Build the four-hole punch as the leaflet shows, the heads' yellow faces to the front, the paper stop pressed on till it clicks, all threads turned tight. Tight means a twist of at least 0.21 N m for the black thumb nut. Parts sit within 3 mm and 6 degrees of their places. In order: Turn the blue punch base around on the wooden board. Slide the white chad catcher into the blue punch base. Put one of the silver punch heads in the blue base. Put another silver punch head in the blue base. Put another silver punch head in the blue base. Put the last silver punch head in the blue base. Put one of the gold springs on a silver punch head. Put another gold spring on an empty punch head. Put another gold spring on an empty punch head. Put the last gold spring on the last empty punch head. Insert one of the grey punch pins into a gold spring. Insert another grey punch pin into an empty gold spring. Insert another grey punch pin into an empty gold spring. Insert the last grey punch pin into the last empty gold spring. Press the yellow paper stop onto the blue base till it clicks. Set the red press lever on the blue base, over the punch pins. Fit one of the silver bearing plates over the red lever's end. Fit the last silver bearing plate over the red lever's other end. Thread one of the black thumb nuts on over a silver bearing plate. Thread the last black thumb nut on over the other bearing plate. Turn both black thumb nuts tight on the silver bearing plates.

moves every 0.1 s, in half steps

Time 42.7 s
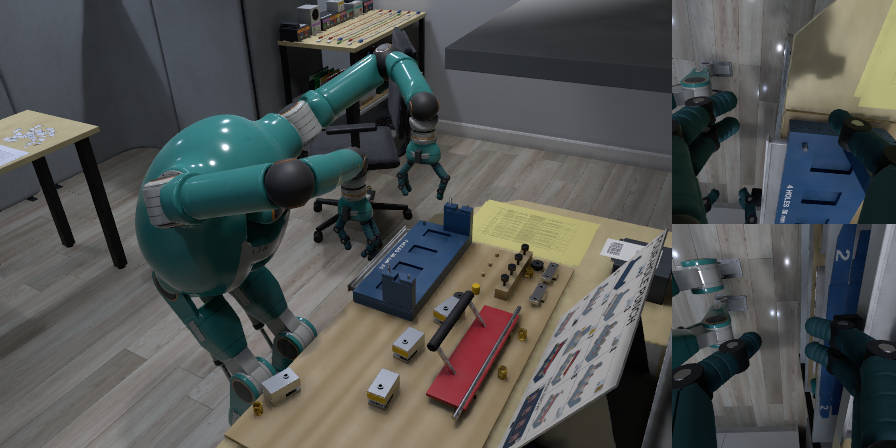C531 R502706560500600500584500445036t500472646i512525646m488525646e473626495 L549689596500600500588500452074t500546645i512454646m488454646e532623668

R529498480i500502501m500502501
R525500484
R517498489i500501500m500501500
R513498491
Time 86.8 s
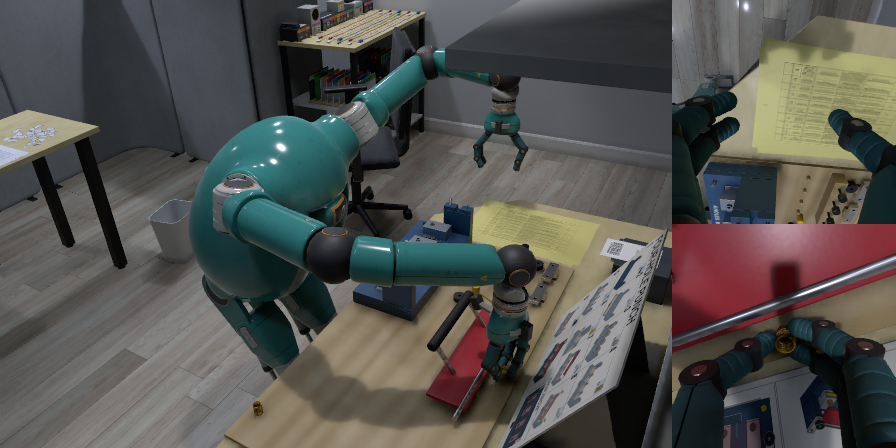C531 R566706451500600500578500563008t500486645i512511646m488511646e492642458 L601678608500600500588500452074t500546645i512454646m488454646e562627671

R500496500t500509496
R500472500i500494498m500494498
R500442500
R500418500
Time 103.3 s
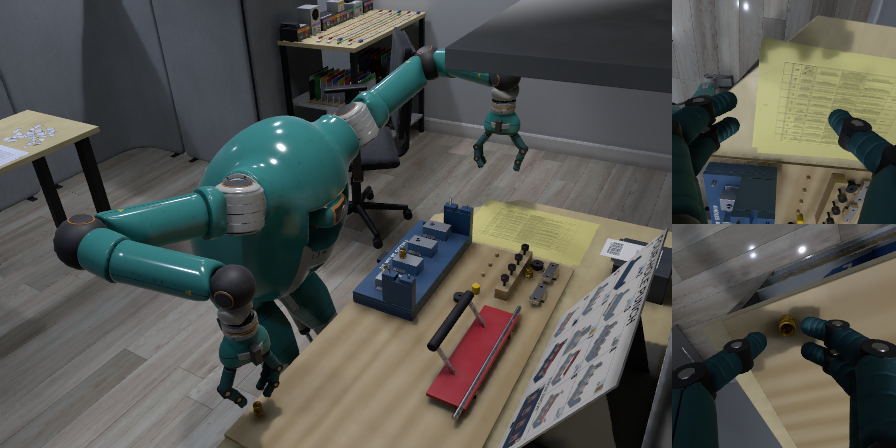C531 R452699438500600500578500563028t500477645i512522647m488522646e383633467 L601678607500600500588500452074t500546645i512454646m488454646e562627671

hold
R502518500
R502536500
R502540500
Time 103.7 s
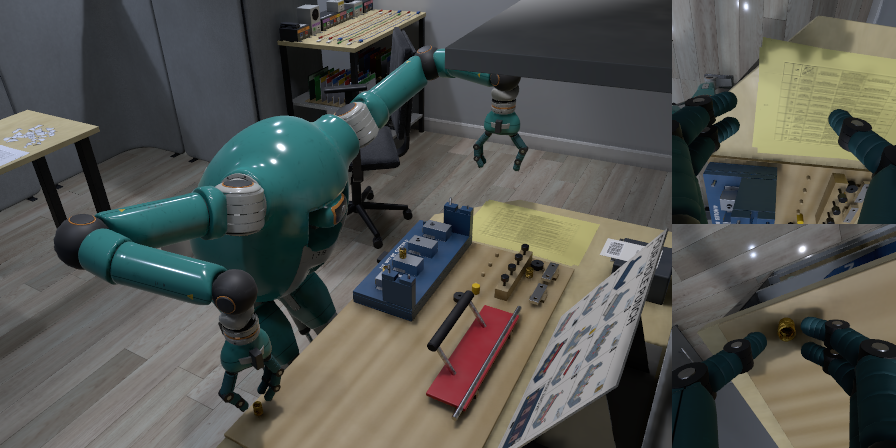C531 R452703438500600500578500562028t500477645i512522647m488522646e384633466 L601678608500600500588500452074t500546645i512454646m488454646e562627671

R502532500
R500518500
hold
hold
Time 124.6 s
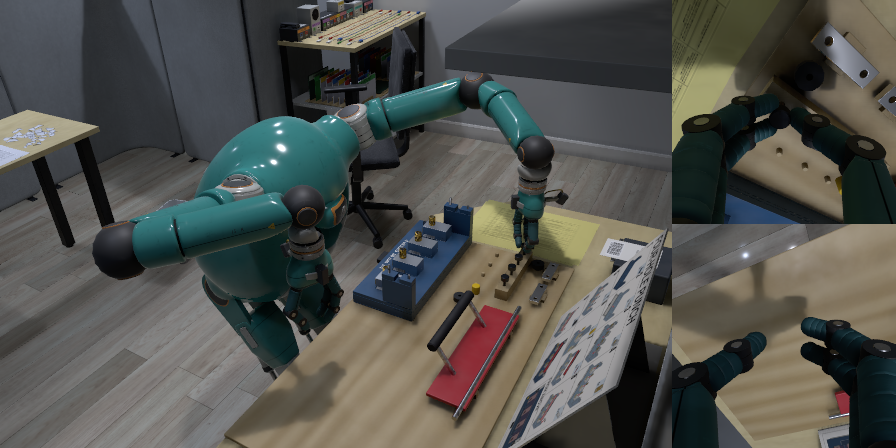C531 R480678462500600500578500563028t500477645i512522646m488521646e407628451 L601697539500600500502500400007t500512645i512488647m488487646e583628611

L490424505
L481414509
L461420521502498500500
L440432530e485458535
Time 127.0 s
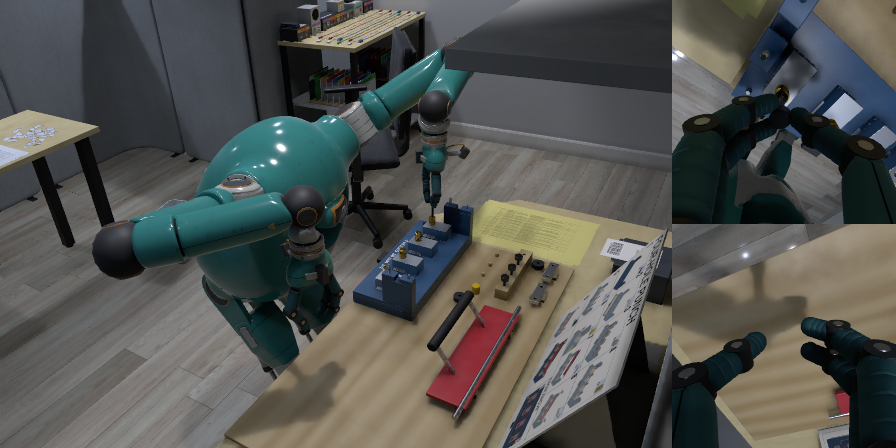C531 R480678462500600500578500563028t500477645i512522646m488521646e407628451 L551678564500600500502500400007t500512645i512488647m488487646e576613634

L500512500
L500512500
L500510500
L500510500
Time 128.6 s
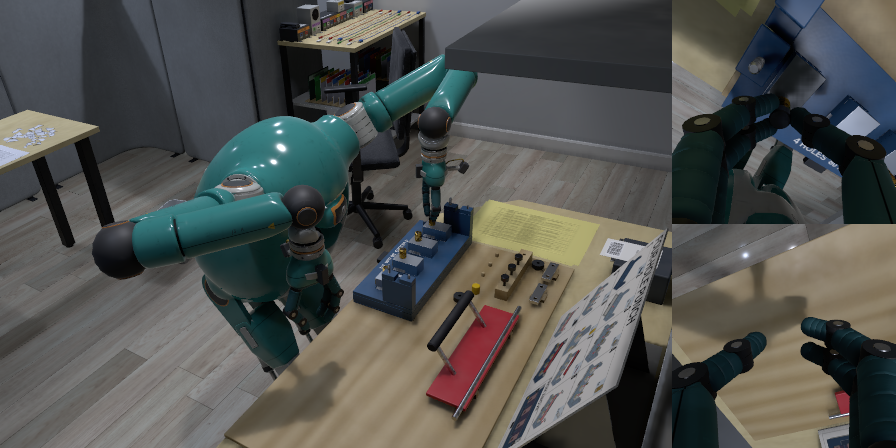C531 R480678462500600500578500563028t500477645i512522646m488521646e407628451 L551688564500600500502500400007t500512645i512488647m488487646e578617633

L500502500
hold
hold
L500502500t500495498i500505498m500504498
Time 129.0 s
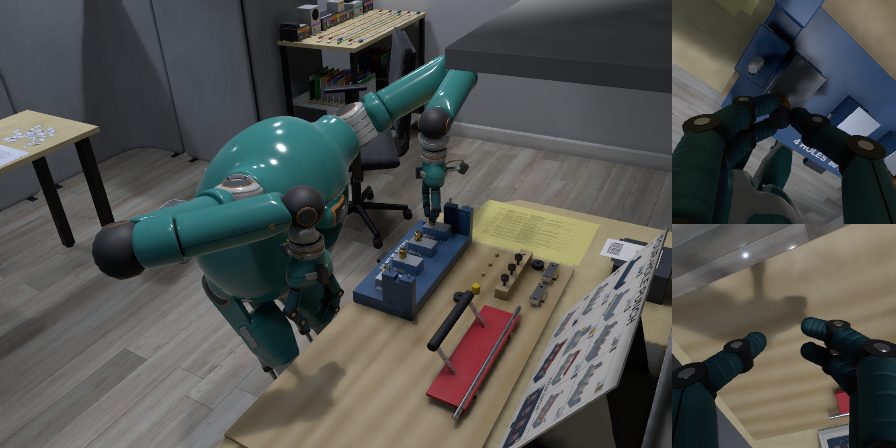C531 R480678462500600500578500563028t500477645i512522646m488521646e407628451 L551688564500600500502500400007t500512645i512488647m488487646e578617633

Lt500499500i500500501m500501500
Lt500502500i500498500m500498500
Lt500503500i500497500m500497500
Lt500504500i500496500m500496500
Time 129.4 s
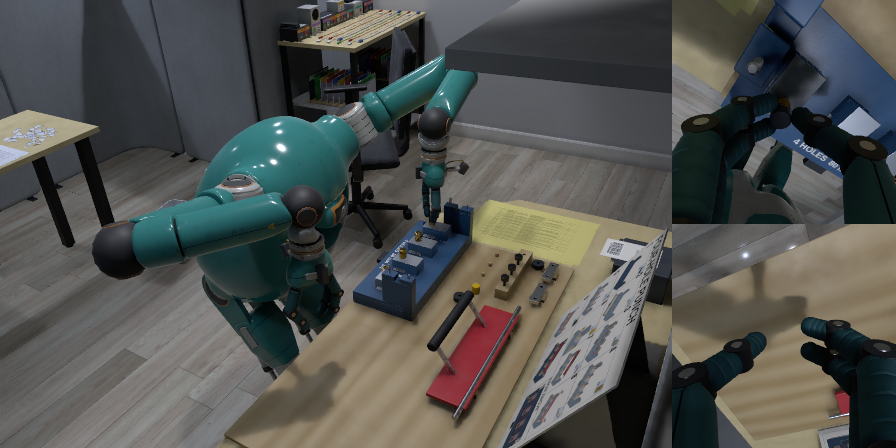C531 R480678462500600500578500563028t500477645i512522646m488521646e407628451 L551688564500600500502500400011t500515646i512486647m488486647e578617633

L500498500t500508500i500492500m500492500
L500472500t500508500i500492500e492486507
L506444496e486476507
L521428482i500497500e488476501
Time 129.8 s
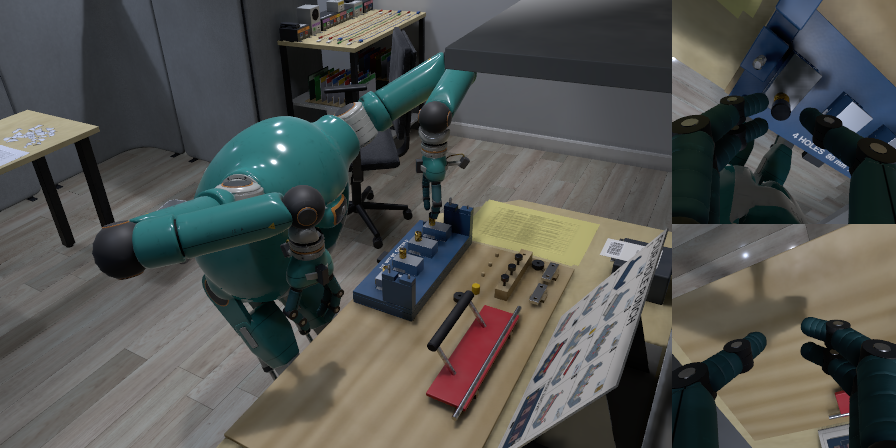C531 R480678462500600500578500563028t500477645i512522646m488521646e407628451 L551683564500600500503500400027t500522646i512479647m488479647e577614634

L540428469e493482488
L561444451e500488470
L574464440e505494456
L580482436e508502447
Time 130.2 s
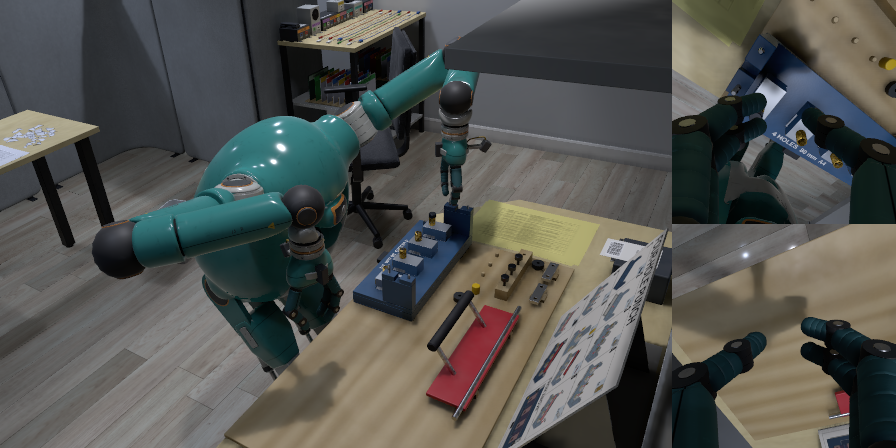C531 R480678462500600500578500563028t500477645i512522646m488521646e407628451 L563670555499600500502500400028t500523646i512478647m488478647e576612628

L583492434e508506443
L585502434500500498500
L584510436
L580526438
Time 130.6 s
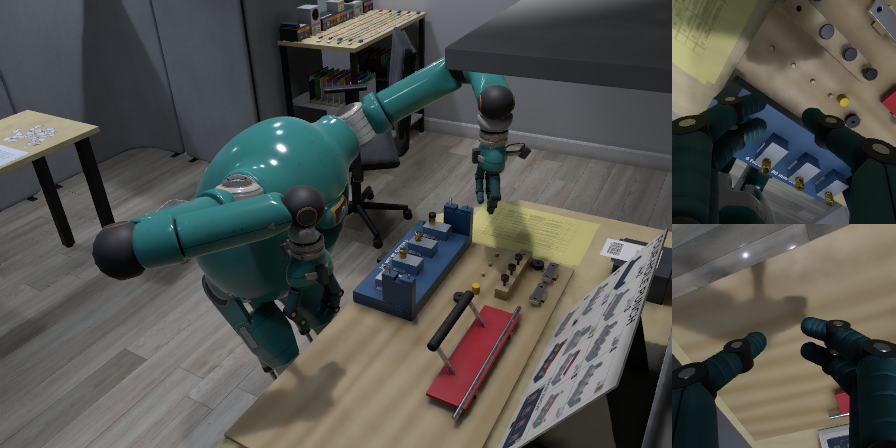C531 R480678462500600500578500563028t500477645i512522646m488521646e407628451 L581670541499600501502501400028t500523646i512478647m488478647e578614615

L574544440
L559566452
L544580465e509536461
L525578482
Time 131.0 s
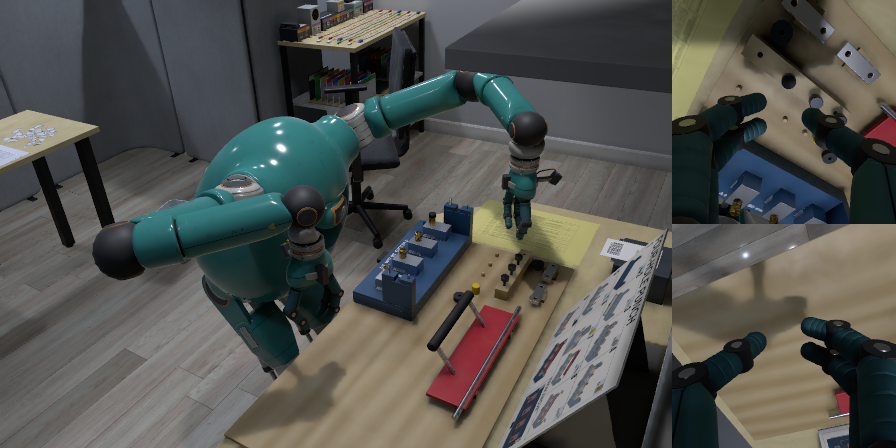C531 R480678462500600500578500563028t500477645i512522646m488521646e407628451 L593684531499600501502501400028t500523646i512478647m488478647e580622604

L510560493
L502536498
hold
L500500500
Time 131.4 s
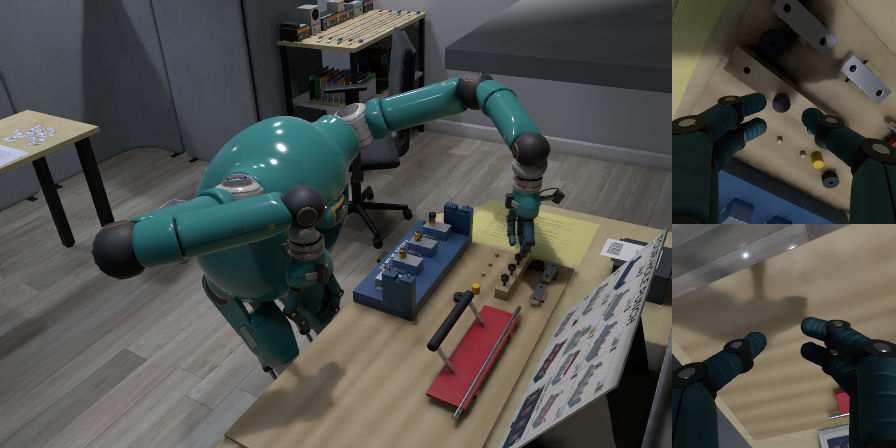C531 R480678462500600500578500563028t500477645i512522646m488521646e407628451 L595692530500600501502501400028t500523646i512478647m488478647e581626602

hold
L500502500
L500516500
L498530500
L498534500
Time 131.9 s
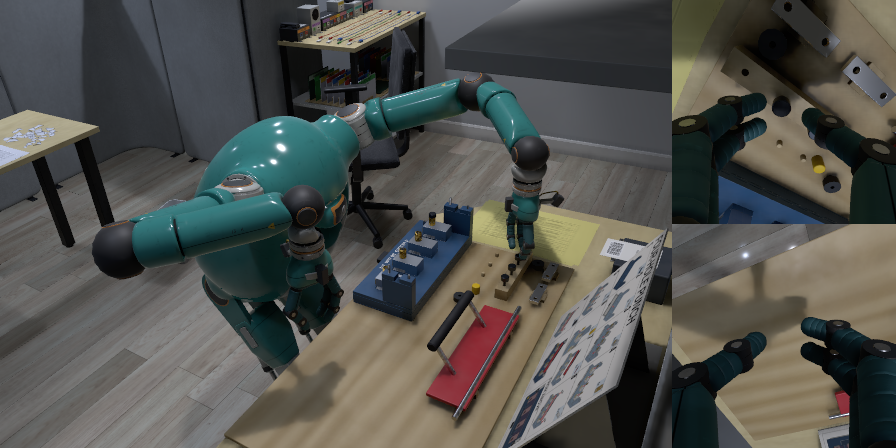C531 R480678462500600500578500563028t500477645i512522646m488521646e407628451 L595695530500600500503500400028t500523646i512478647m488478647e582627602

L500530500
L500518500
L500506500
hold
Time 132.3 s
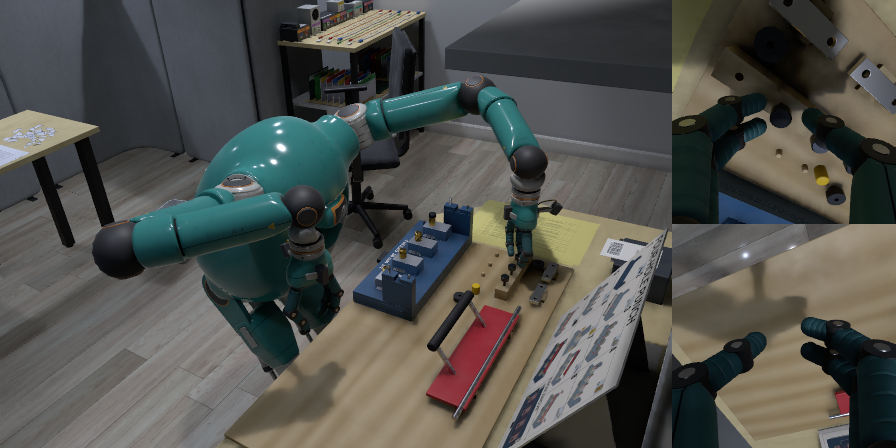C531 R480678462500600500578500563028t500477645i512522646m488521646e407628451 L595699530500600500502500400028t500523646i512478647m488478647e582629602

hold
Lt500495500i500506500m500505500
hold
Lt500495500i500506500m500505500
Lt500495500i500506500m500505500
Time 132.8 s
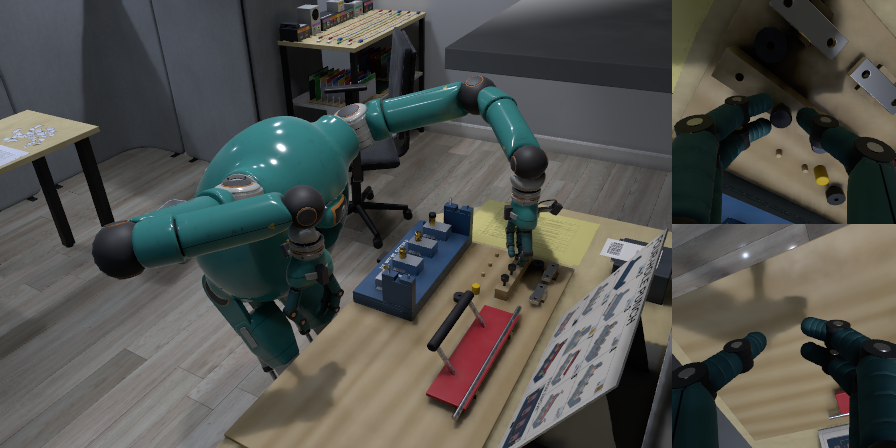C531 R480678462500600500578500563028t500477645i512522646m488521646e407628451 L595699530500600500502500400018t500519646i512483647m488483647e582629602

Lt500495500i500506500m500505500
Lt500495500i500506500m500505500
Lt500495500i500506500m500505500
Lt500499500i500502499m500505500
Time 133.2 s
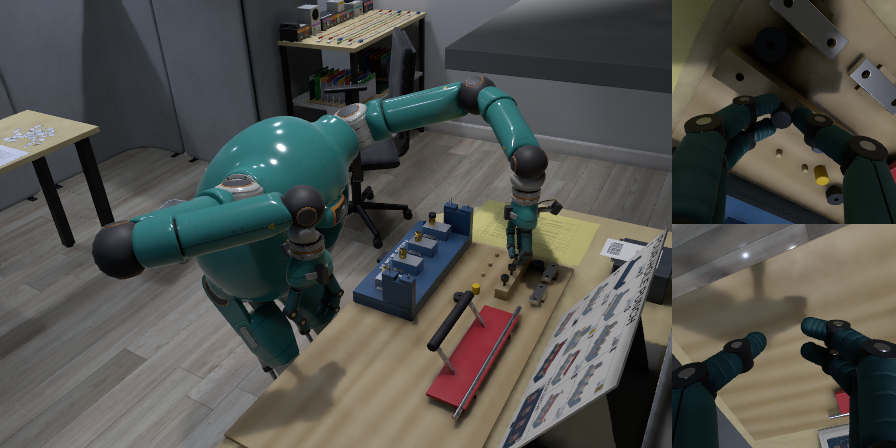C531 R480678462500600500578500563028t500477645i512522646m488521646e407628451 L595699530500600500503500400010t500514646i512488648m488487647e582629602

Lt500497498i500503498m500502499
Lt500493497i500506497m500504498
Lt500489496i500508497m500506497
Lt500492497i500506498m500505498
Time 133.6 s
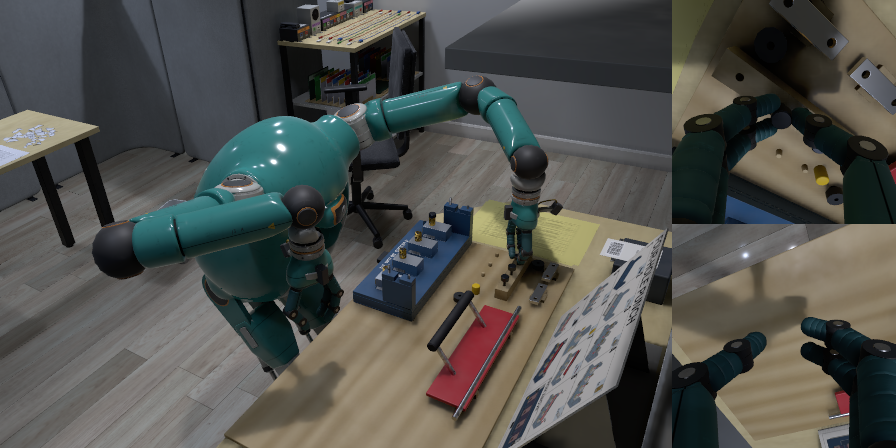C531 R480678462500600500578500563028t500477645i512522646m488521646e407628451 L595699530500600500503500400008t500513645i512489647m488488647e582629602

L500484500
L500454500i500507498
L488428503
L467418510
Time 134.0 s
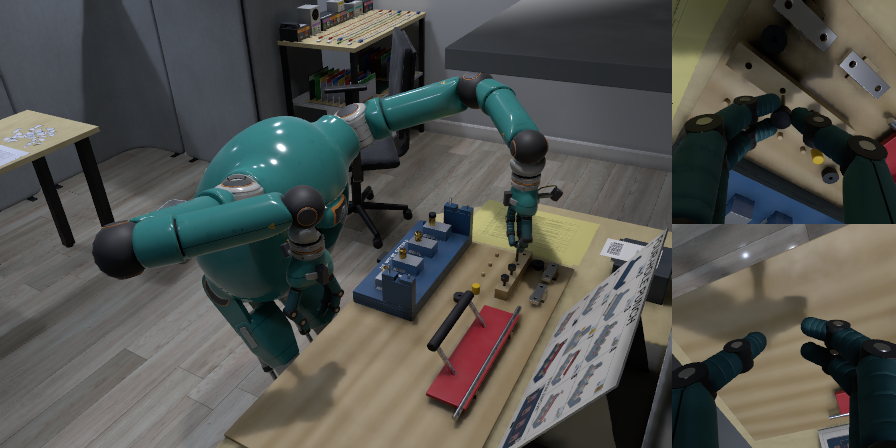C531 R480678462500600500578500563028t500477645i512522646m488521646e407628451 L593689530500600500503500400008t500513645i512489647m488488647e581625603

L441428520e486450527
L422446528
L408466533
L400480533t500492496i500507497m500506497
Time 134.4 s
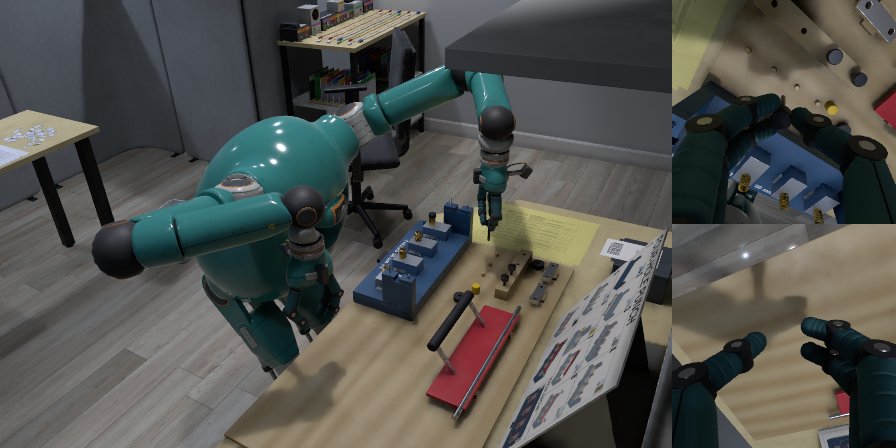C531 R480678462500600500578500563028t500477645i512522646m488521646e407628451 L576678536500600500502500400008t500513645i512489647m488488647e579616610

L400488533t500491496i500508497m500507497
L398494533t500490496m500508497
L400498533i500509496e489476511
L398500533e486474505
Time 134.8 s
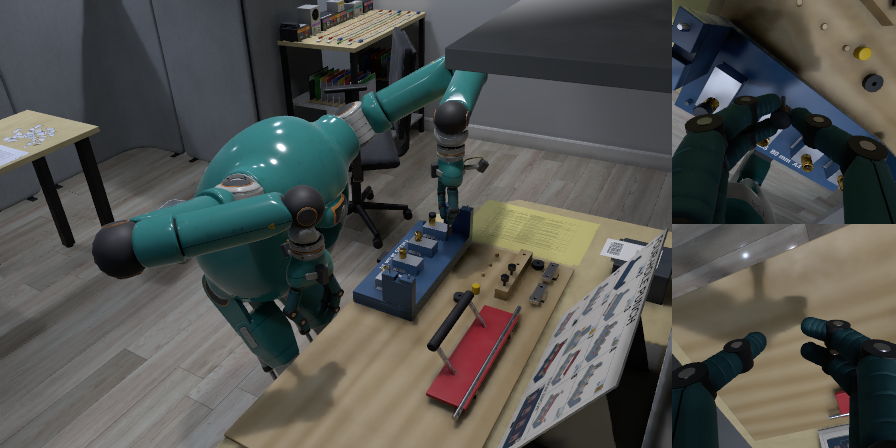C531 R480678462500600500578500563028t500477645i512522646m488521646e407628451 L554677543501600500502500400007t500513645i512489647m488488646e577612614

L408500531e488478499
L424500526e490482495
L451498516
L478500508
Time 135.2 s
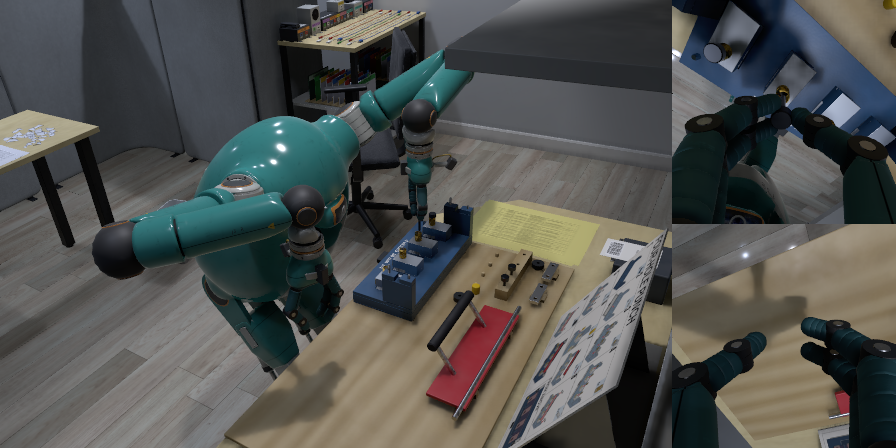C531 R480678462500600500578500563028t500477645i512522646m488521646e407628451 L540676547500600500502500400007t500513645i512490647m488488646e575607613

hold
L500500500
hold
L500502500
L502506500
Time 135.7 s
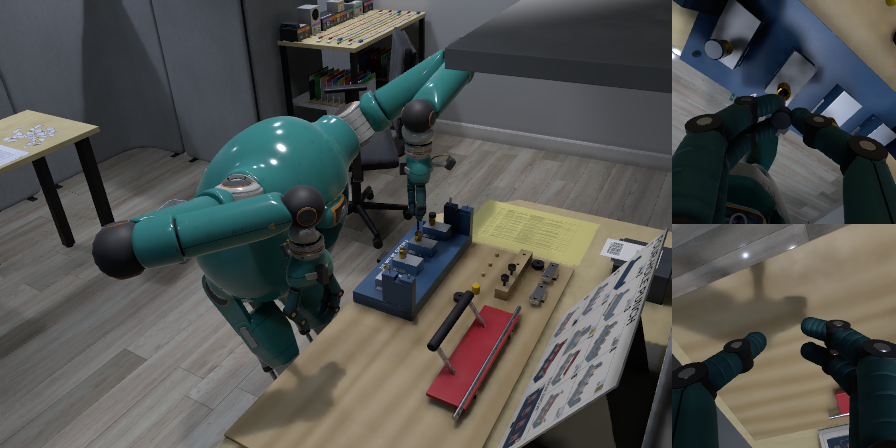C531 R480678462500600500578500563028t500477645i512522646m488521646e407628451 L540677547500600500502500400007t500513645i512490647m488488646e575608613

L502510500
L500512500
L498512500
L500510500
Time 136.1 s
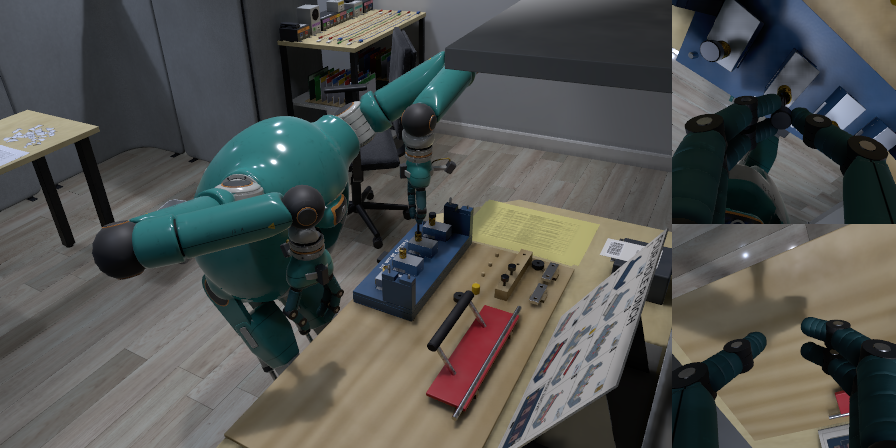C531 R480678462500600500578500563028t500477645i512522646m488521646e407628451 L540679548500600500502500400007t500513645i512490647m488488646e575609612

L500510500
L500510500
L500512500
L500512500
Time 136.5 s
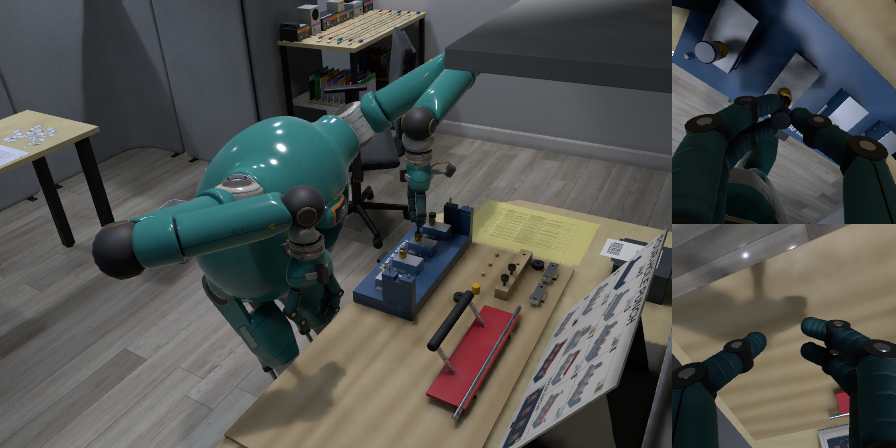C531 R480678462500600500578500563028t500477645i512522646m488521646e407628451 L540681547500600500502500400007t500513645i512490647m488488646e576610612

L500510500
L500510500
L500512500
L500512500
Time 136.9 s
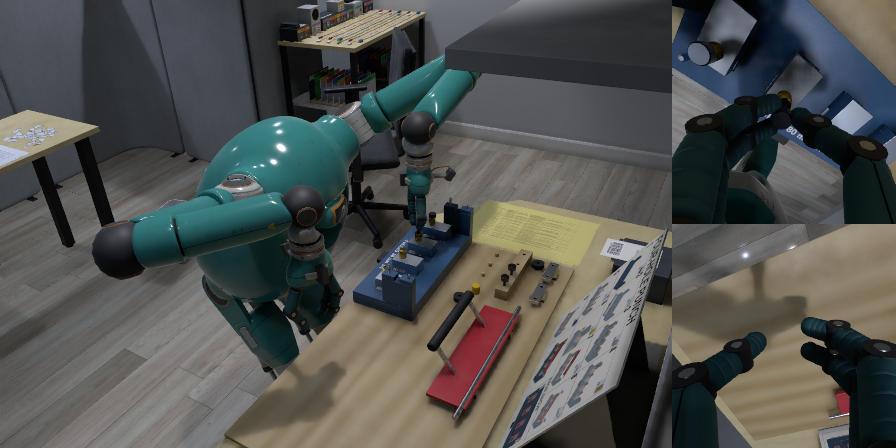C531 R480678462500600500578500563028t500477645i512522646m488521646e407628451 L540684547500600500502500400007t500513645i512490647m488488646e576611611

L500510500
L500510500
L500510500
L500512500
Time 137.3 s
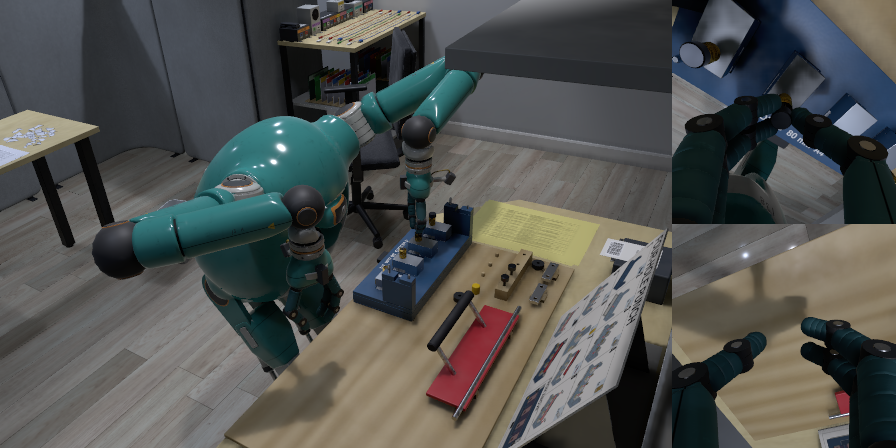C531 R480678462500600500578500563028t500477645i512522646m488521646e407628451 L540686547500600500502500400007t500513645i512490647m488488646e577612611

L500512500
L500510500
L500508500
hold
